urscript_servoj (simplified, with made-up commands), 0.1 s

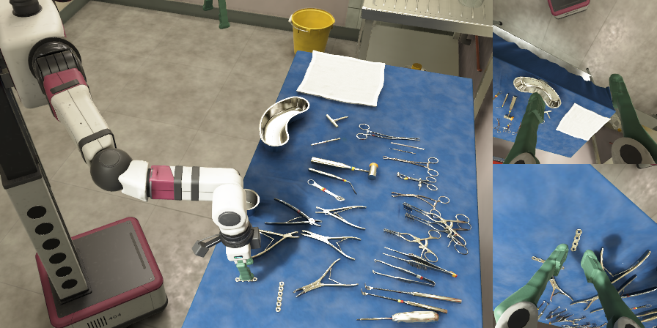R joints 1 78 64 78 -77 1, 308 -683 53, 14 -7 -99, 43 90 0, 23. L joints 109 1 9 -156 111 -154, 526 -47 307, 0 0 -100, 0 100 0, 100. Torso joints 805. Camera 28 -1239 997, 32 63 -71, 90 -44 1
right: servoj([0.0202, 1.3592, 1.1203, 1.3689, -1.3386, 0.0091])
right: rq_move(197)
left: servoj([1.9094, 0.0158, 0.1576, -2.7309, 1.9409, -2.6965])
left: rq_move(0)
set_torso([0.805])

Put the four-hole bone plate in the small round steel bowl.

right: servoj([0.0545, 1.2866, 1.0653, 1.2992, -1.3217, -0.0259])
right: rq_move(209)
